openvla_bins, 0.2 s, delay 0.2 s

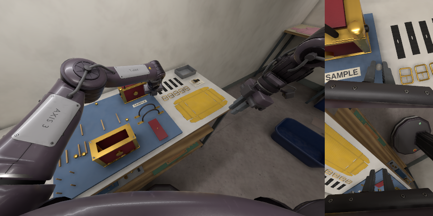R 301 5 478, -34 58 74, -9 76 -64, 17. L -69 -101 777, -13 22 97, 96 -22 18, 15. Base. Head 0 50. Camera 586, 0 -64 -77

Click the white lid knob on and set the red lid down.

128 128 128 128 128 128 39 132 133 96 128 128 128 1 128 128 128 128 128
